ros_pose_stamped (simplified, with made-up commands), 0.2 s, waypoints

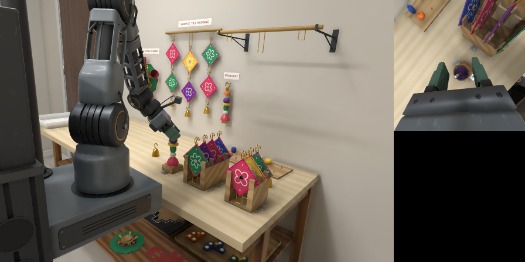R 395 94 149, 53 -42 -73, -64 -77 -3, 50. Base. Camera -228 -604 410, 71 66 -25, 69 -72 5
pose: {position: {x: 0.3953, y: 0.0937, z: 0.1486}, orientation: {x: 0.873, y: -0.323, z: 0.347, w: 0.113}}
gripper: {position: 0.0498}
base: {forward: 0.0000, left: 0.0000, turn_left: 0.000}

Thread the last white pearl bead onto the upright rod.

pose: {position: {x: 0.3940, y: 0.0942, z: 0.1626}, orientation: {x: 0.873, y: -0.323, z: 0.347, w: 0.113}}
